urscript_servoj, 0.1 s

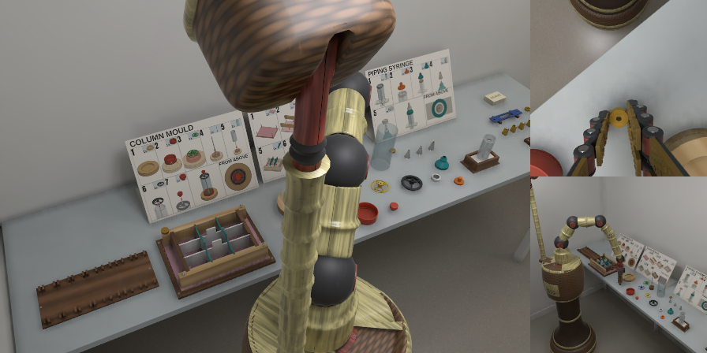R joints 60 33 44 83 1 19 -1, 297 -463 34, 1 0 -100, 87 49 1, 22. Torso joints 423. Base. Camera -242 515 1317, 46 -55 -69, -77 -64 0
servoj([1.0521, 0.5824, 0.7680, 1.4480, 0.0192, 0.3372, -0.0135])
rq_move(212)
set_torso([0.423])
set_base([0.000, 0.000, 0.0000])

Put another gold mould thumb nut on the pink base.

servoj([1.0458, 0.4829, 0.7498, 1.5129, 0.0152, 0.3922, -0.0467])
rq_move(255)
set_base([0.000, 0.000, 0.0002])
